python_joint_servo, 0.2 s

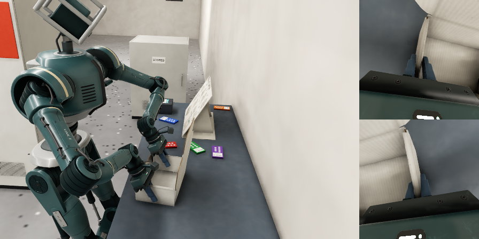R joints 58 37 -103 117 -160 77 -83, 394 -115 27, 50 -1 -87, -1 -100 0, 9. L joints 61 38 -104 120 -159 76 -84, 396 111 45, 51 -3 -86, -3 -100 2, 17. Torso joints 445. Base. Camera 627 -982 753, -15 90 -40, 98 18 4
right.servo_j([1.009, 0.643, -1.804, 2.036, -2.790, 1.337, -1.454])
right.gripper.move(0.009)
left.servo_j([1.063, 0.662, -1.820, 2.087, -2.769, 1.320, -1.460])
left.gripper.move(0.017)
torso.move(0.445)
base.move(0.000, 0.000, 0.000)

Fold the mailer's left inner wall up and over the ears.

right.servo_j([0.997, 0.642, -1.817, 2.028, -2.831, 1.338, -1.441])
right.gripper.move(0.000)
left.servo_j([1.067, 0.666, -1.822, 2.083, -2.762, 1.322, -1.469])
left.gripper.move(0.009)
